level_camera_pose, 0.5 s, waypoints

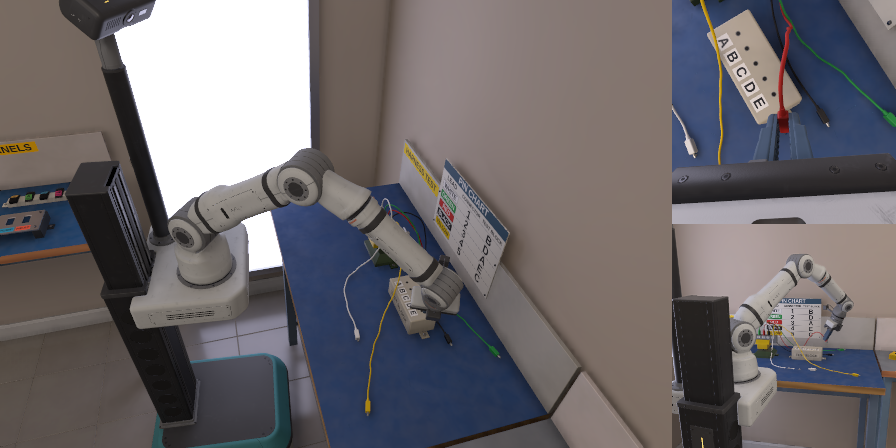R 262 922 756, 9 89 45, 98 0 -19, 10. Base. Camera 1047, 1 64 76, 100 -2 0
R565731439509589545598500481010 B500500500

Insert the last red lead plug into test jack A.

R543727459537553577590500457000
